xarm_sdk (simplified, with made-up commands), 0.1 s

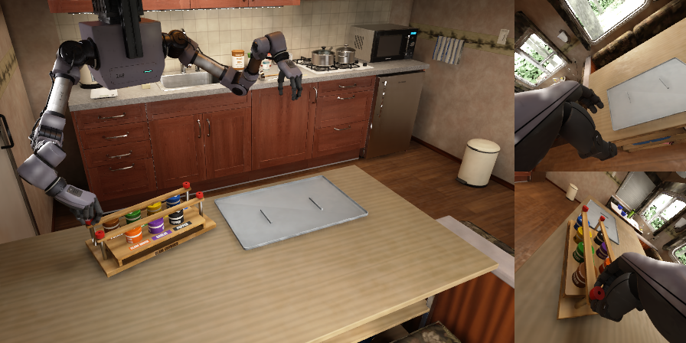R 539 -401 962, 1 0 -100, 51 86 1, 17, tips 14 31 124, 22 65 125, 5 61 124, -11 40 59, -27 38 54. L 539 459 1214, 0 0 -100, -100 -1 0, 66, tips 15 -6 125, 24 -88 125, 5 -87 126, -11 -40 66, -27 -38 59. Base. Camera 1632 -600 1673, -68 56 -48, 63 78 1
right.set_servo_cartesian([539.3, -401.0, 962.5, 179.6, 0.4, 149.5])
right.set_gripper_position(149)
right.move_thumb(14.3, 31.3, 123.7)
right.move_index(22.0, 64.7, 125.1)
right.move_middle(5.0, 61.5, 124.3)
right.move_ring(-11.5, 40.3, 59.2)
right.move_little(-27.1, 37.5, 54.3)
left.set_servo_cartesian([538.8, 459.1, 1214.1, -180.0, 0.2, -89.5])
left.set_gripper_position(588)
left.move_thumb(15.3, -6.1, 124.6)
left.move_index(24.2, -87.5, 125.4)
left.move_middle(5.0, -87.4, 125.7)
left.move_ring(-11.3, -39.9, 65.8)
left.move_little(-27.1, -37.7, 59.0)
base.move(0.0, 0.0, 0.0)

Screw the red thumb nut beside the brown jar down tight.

right.set_servo_cartesian([539.5, -401.1, 962.5, 179.4, 0.8, 127.0])
right.set_gripper_position(13)
right.move_thumb(18.3, 58.3, 112.7)
right.move_index(21.0, 48.7, 120.1)
right.move_middle(5.0, 49.5, 119.3)
right.move_ring(-11.4, 41.3, 57.3)
right.move_little(-27.1, 38.5, 52.8)
left.set_servo_cartesian([538.9, 459.2, 1214.1, -180.0, 0.3, -89.4])
left.move_thumb(15.3, -5.9, 124.4)
left.move_index(24.5, -88.1, 125.4)
left.move_middle(5.0, -87.5, 124.9)
left.move_ring(-11.6, -40.0, 65.0)
left.move_little(-27.1, -37.8, 59.1)
base.move(0.1, 0.1, 0.0)
